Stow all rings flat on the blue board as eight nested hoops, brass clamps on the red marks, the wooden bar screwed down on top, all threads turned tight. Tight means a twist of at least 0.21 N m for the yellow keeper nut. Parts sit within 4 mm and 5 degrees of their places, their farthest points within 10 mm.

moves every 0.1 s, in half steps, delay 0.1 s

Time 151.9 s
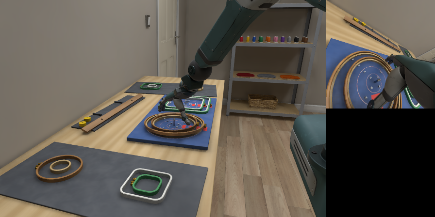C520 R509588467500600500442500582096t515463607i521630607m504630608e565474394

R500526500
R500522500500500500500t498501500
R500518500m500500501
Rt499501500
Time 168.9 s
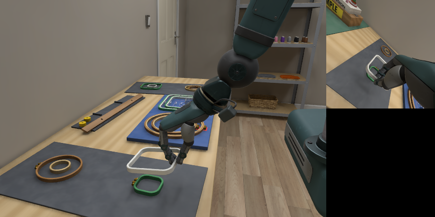C520 R507573371500600500405500530000t516540624i521555625m504555625e572441355

R525502486500498500500
R510500494
R503500497
hold
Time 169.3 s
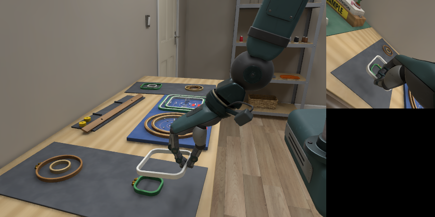C520 R512574369500600500404500529000t516540624i521555625m505554625e574440354

hold
hold
B506500502
Rm500495497 B516500504
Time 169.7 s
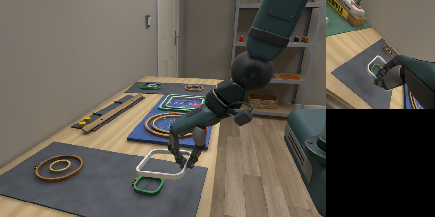C520 R512574368500600500404500529000t516540624i521555625m505554625e574440354

B527500507
B537500510
B547501512
B555501514
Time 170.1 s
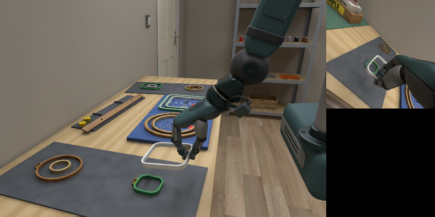C520 R514574377500600500404500527000t516540624i521555625m505555625e576440364

B561501513
B565501513
B567501514
B567501514
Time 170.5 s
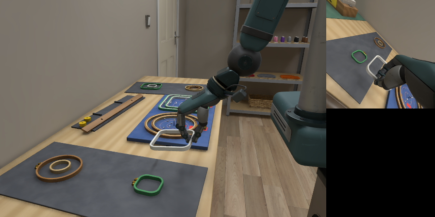C520 R518574401500600500403500523000t516540624i521555625m505555625e580440387

B566501513
B562501512
B556501511
B549501509
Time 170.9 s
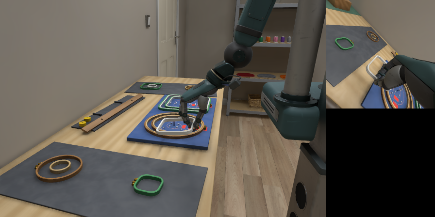C520 R522574425500600500402500519000t516540624i521555625m505555625e584440414

B541500507
B531500505
B520500504
B509500503
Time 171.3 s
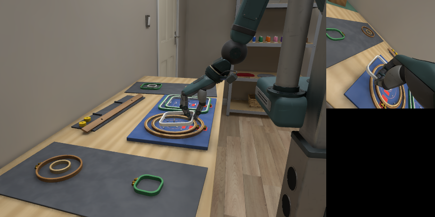C520 R523574438500600500401500517000t516540624i521555625m505555625e586440431

B506500500
B514500498
B526500496
B537500495
